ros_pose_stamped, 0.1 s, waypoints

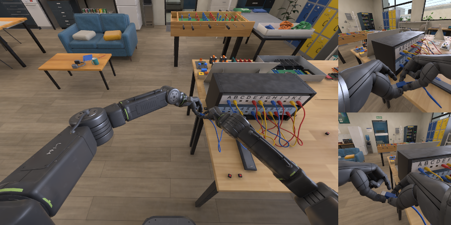R 555 -170 196, 36 58 -73, 84 -54 0, 2, tips 12 30 104, 13 52 106, 6 37 53, -8 34 48, -18 34 44. L 569 -153 202, -32 -52 -79, -85 52 0, 12, tips 13 -22 105, 13 -57 105, 5 -37 61, -8 -34 53, -18 -34 48. Base. Head 0 48. Camera 133 -2 691, 67 0 -75, 0 -100 0
right_pose: {position: {x: 0.5549, y: -0.1699, z: 0.1965}, orientation: {x: -0.816, y: -0.447, z: -0.320, w: 0.178}}
right_gripper: {position: 0.0016}
right_thumb: {thumb_x: 0.0125, thumb_y: 0.0301, thumb_z: 0.1042}
right_index: {index_x: 0.0128, index_y: 0.0517, index_z: 0.1057}
right_middle: {middle_x: 0.0058, middle_y: 0.0369, middle_z: 0.0534}
right_ring: {ring_x: -0.0082, ring_y: 0.0342, ring_z: 0.0476}
right_little: {little_x: -0.0181, little_y: 0.0340, little_z: 0.0435}
left_pose: {position: {x: 0.5687, y: -0.1529, z: 0.2022}, orientation: {x: 0.462, y: -0.825, z: 0.157, w: 0.285}}
left_gripper: {position: 0.0124}
left_thumb: {thumb_x: 0.0131, thumb_y: -0.0220, thumb_z: 0.1047}
left_index: {index_x: 0.0126, index_y: -0.0574, index_z: 0.1053}
left_middle: {middle_x: 0.0051, middle_y: -0.0366, middle_z: 0.0608}
left_ring: {ring_x: -0.0081, ring_y: -0.0340, ring_z: 0.0534}
left_little: {little_x: -0.0184, little_y: -0.0336, little_z: 0.0482}
base: {forward: 0.0000, left: 0.0000, turn_left: 0.000}
head: {pan: -0.001, tilt: 0.839}

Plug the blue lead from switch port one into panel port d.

right_pose: {position: {x: 0.5548, y: -0.1697, z: 0.1971}, orientation: {x: -0.815, y: -0.448, z: -0.322, w: 0.178}}
right_gripper: {position: 0.0000}
right_thumb: {thumb_x: 0.0133, thumb_y: 0.0422, thumb_z: 0.1004}
right_index: {index_x: 0.0149, index_y: 0.0387, index_z: 0.1015}
right_middle: {middle_x: 0.0058, middle_y: 0.0369, middle_z: 0.0533}
right_ring: {ring_x: -0.0083, ring_y: 0.0344, ring_z: 0.0474}
right_little: {little_x: -0.0178, little_y: 0.0340, little_z: 0.0435}
left_pose: {position: {x: 0.5719, y: -0.1473, z: 0.2111}, orientation: {x: 0.462, y: -0.825, z: 0.157, w: 0.285}}
left_gripper: {position: 0.0122}
left_thumb: {thumb_x: 0.0131, thumb_y: -0.0218, thumb_z: 0.1047}
left_index: {index_x: 0.0126, index_y: -0.0562, index_z: 0.1054}
left_middle: {middle_x: 0.0051, middle_y: -0.0368, middle_z: 0.0620}
left_ring: {ring_x: -0.0081, ring_y: -0.0341, ring_z: 0.0538}
left_little: {little_x: -0.0185, little_y: -0.0343, little_z: 0.0477}
base: {forward: 0.0001, left: 0.0001, turn_left: 0.000}
